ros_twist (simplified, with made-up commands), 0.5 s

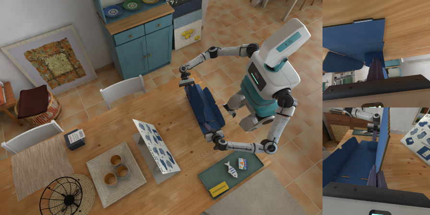R 554 -114 65, -4 89 -46, 100 5 0, 3. L 509 133 48, 7 -88 -48, 100 8 0, 0. Base. Camera 976 693 1429, -10 -49 -86, -97 22 -1

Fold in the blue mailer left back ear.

right_twist: {linear: {x: 0.000, y: 0.000, z: 0.000}, angular: {x: 0.00, y: 0.00, z: 0.00}}
right_gripper: {position: 0.000}
left_twist: {linear: {x: 0.065, y: -0.103, z: 0.001}, angular: {x: 0.00, y: -0.01, z: 0.16}}
left_gripper: {position: 0.000}
cmd_vel: {linear: {x: 0.000, y: 0.000}, angular: {z: 0.000}}
